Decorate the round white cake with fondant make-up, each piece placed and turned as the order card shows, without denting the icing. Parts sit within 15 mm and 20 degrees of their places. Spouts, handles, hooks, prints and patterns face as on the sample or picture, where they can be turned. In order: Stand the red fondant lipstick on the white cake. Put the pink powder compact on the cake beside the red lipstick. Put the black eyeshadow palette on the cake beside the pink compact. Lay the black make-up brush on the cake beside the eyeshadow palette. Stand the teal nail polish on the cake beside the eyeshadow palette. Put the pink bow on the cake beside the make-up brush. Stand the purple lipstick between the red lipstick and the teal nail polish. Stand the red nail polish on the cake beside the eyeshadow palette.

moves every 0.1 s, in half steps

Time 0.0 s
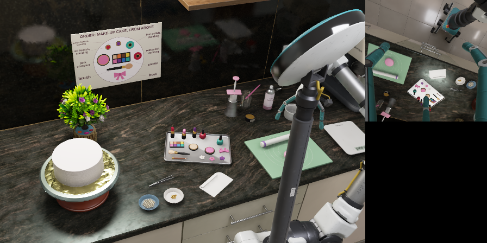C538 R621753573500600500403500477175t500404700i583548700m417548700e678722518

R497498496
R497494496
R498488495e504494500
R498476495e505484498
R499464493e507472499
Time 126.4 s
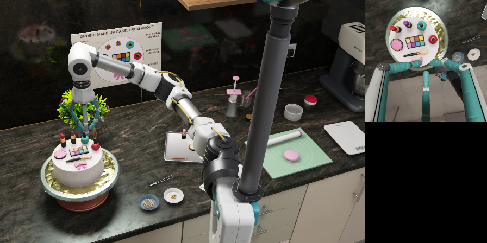C538 R422767579500600500595500468021t500483699i514508699m485508700e499731602

R499482481e491486495
Re498496499
R503496495
hold
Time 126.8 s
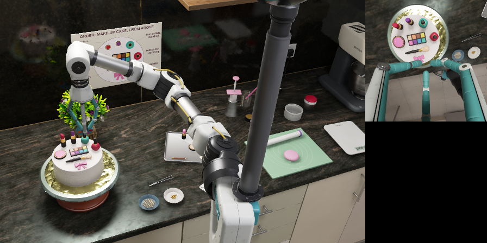C538 R421765577500600500595500468021t500483699i514508699m485508700e499729601

hold
hold
hold
hold
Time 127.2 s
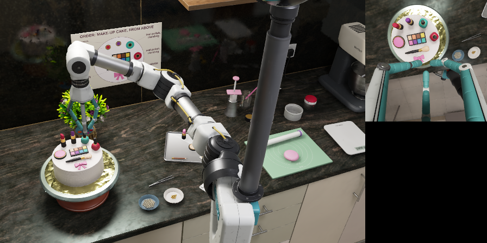C538 R421765577500600500595500468021t500483699i514508699m485508700e499729602

hold
hold
hold
hold
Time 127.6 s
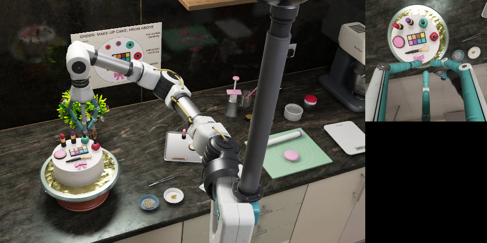C538 R421765577500600500595500468021t500483699i514508699m485508700e499729602

done
